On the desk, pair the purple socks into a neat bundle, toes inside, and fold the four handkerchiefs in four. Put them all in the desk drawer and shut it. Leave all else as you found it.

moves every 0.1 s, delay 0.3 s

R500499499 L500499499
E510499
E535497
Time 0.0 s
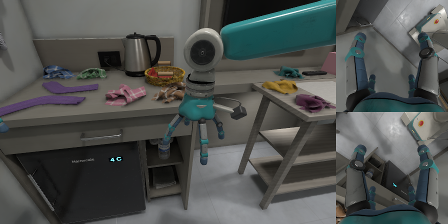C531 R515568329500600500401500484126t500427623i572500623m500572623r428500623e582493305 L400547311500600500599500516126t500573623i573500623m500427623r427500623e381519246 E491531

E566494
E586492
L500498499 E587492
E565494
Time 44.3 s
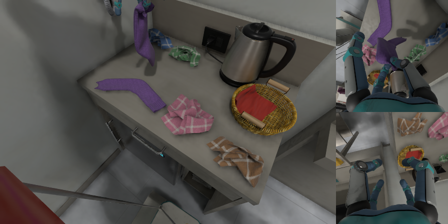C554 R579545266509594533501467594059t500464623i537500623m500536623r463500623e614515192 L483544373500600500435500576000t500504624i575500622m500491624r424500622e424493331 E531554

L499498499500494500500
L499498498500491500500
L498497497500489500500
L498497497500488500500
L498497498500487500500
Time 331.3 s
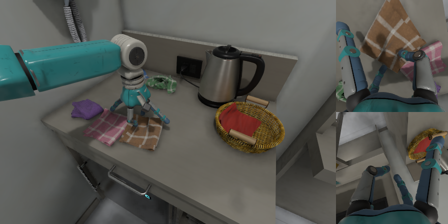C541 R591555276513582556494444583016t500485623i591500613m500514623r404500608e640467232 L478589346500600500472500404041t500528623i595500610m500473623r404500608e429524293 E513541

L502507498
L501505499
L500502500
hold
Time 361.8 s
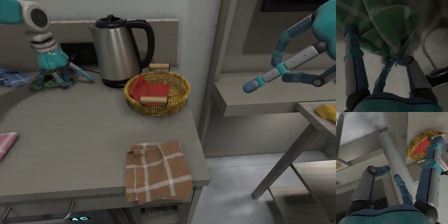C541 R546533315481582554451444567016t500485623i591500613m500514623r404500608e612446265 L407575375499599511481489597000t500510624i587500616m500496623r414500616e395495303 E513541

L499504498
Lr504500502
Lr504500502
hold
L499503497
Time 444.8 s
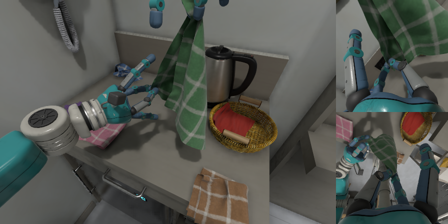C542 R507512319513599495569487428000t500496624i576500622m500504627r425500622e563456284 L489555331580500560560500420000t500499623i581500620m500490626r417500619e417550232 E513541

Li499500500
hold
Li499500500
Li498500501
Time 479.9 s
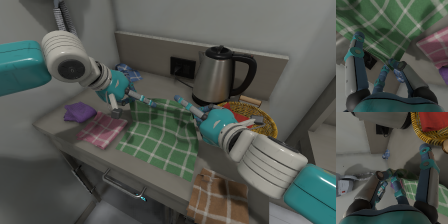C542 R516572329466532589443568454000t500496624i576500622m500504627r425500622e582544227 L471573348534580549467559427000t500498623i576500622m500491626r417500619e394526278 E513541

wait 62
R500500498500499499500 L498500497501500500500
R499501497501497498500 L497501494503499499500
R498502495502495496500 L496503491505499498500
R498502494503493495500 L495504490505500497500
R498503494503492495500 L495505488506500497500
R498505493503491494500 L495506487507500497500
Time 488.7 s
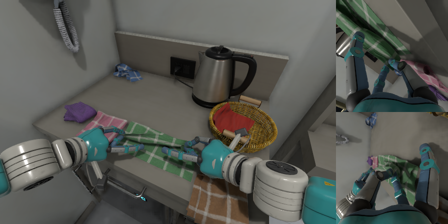C542 R510591315442544568493581442000t500496624i576500622m500504627r425500622e593537237 L462593327543553573478585451000t500499623i576500622m500491626r417500619e391542238 E513541

hold
R500499500
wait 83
R501494501 L500495502
R501489503499500501500 L501491504e495496510
R502484505 L503488506499500501500e493495515
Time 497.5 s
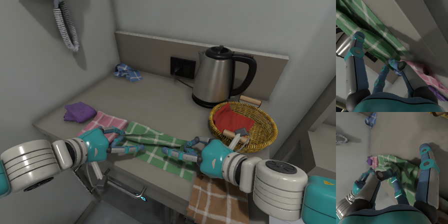C542 R510591315442544568493581441000t500496624i576500622m500504627r425500622e593536237 L462593327543553573478584451000t500499623i576500622m500491626r417500619e391542238 E513541

R502481507498499501500 L503485509498500501500e494495517
R504480509497500501500 L504484510497500501500e495494519
R504478512497500501500 L504484511497500502500e496493521
R505478515495500500500 L505484513497501502500e498492522
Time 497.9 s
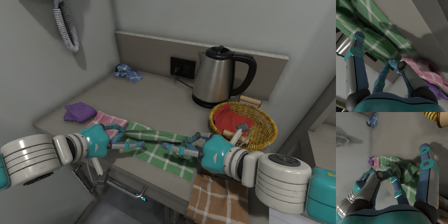C542 R511587316442544568492580441000t500496624i576500622m500504627r425500622e596534240 L463590328543554572478584451000t500499623i576500622m500491626r417500619e389540242 E513541

R506480517494500499500 L505485514496501502500e499492524
R506485518495500499500 L505485514495500502500e500491526
R505491516495498498500 L505485515495500502500e501490527
R505495515496496496500 L505485516495500502500e503490527
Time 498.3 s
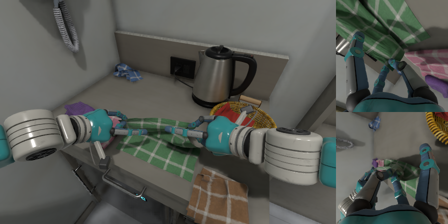C542 R513578322441548565492576436000t500496624i576500622m500504627r425500622e601523250 L465583333542558570476581447000t500499623i576500622m500491626r417500619e387537251 E513541

R505498515497494494500 L506488517495500502500e505490527
R504500513498492493500 L506492518495500502500
R504501512498492493500 L506496518496500502500
R503501509498493493500 L507499519
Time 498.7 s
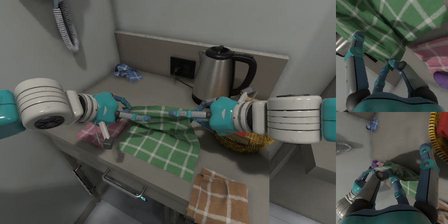C542 R515574328441554561495572431000t500496624i576500622m500504627r425500622e601511262 L467578339541564566474577442000t500499623i576500622m500491626r417500619e388533262 E513541

R501501506499494492500 L508501519
R501503504501494492500 L507503516501500500500
R500506503502494492500 L505504512503500499500
R500507502502495492500 L503507508505500498500
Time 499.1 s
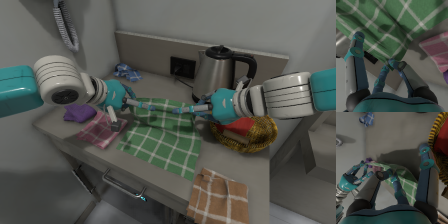C542 R517575334441562551512569429000t500496624i576500622m500504627r425500622e596499271 L470576348539569561472572437000t500499623i576500622m500491626r417500619e392530272 E513541

R499507501502495493500 L502509505506500497500
R500506500502496494500 L501509502505500497500
R500504499502497496500 L500507500504500498500
R500501500 L499504500
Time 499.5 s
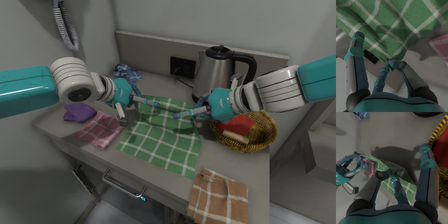C542 R518578336445568548526569432000t500496624i576500622m500504627r425500622e590493276 L473578355540566564473575440000t500499623i576500622m500491626r417500619e396531274 E513541

R500500499
hold
R500499499 L500498499
hold
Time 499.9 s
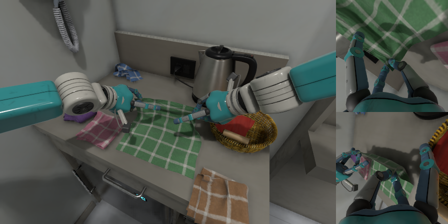C542 R518581337447570547533569435000t500496624i576500622m500504627r425500622e587493277 L473582356542561567475579444000t500499623i576500622m500491626r417500619e398534271 E513541

hold
hold
hold
hold
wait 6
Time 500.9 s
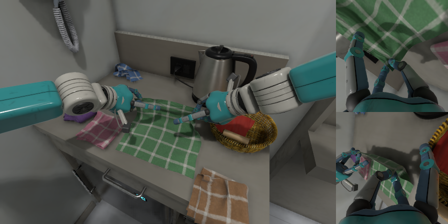C542 R518581337447570547533569435000t500496624i576500622m500504627r425500622e587493277 L473582356542561567475579444000t500499623i576500622m500491626r417500619e398534271 E513541

hold
hold
hold
hold
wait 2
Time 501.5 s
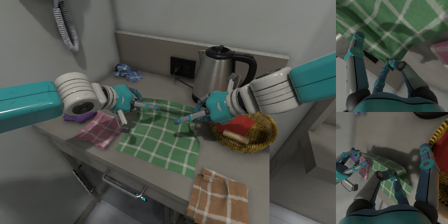C542 R518581337447570547533569435000t500496624i576500622m500504627r425500622e587493277 L473582356542561567475579444000t500499623i576500622m500491626r417500619e398534271 E513541

hold
hold
hold
hold
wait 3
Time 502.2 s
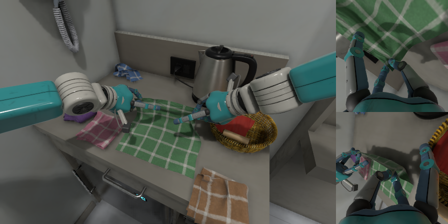C542 R518581337447570547533569435000t500496624i576500622m500504627r425500622e587493277 L473582356542561567475579444000t500499623i576500622m500491626r417500619e398534271 E513541

hold
hold
hold
hold
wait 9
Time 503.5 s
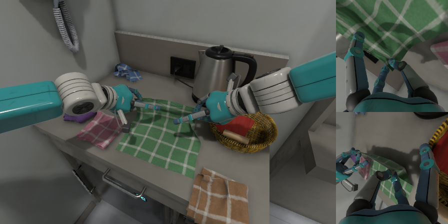C542 R518581337447570547533569435000t500496624i576500622m500504627r425500622e587493277 L473582356542561567475579444000t500499623i576500622m500491626r417500619e398534271 E513541

hold
hold
hold
hold
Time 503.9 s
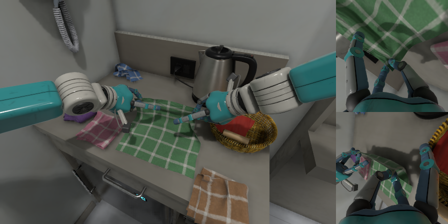C542 R518581337447570547533569435000t500496624i576500622m500504627r425500622e587493277 L473582356542561567475579444000t500499623i576500622m500491626r417500619e398534271 E513541

hold
hold
hold
hold
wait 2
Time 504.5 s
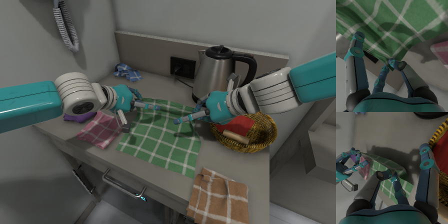C542 R518581337447570547533569435000t500496624i576500622m500504627r425500622e587493277 L473582356542561567475579444000t500499623i576500622m500491626r417500619e398534271 E513541

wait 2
R499500496502500499500 L499499496
R498501493504500498500 L498499492501499500500
R497503490505499497500 L496500488
R496504488507499497500 L496501485501499499500
